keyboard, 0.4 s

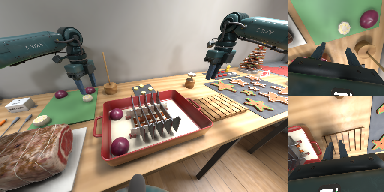R 327 188 441, -1 100 0, 95 1 31, 18. L -265 229 404, 0 100 0, 21 0 98, 66. Base. Head -3 34. Camera 338, 0 56 83, 100 0 0

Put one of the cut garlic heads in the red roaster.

L> a42 f17 w26 q3
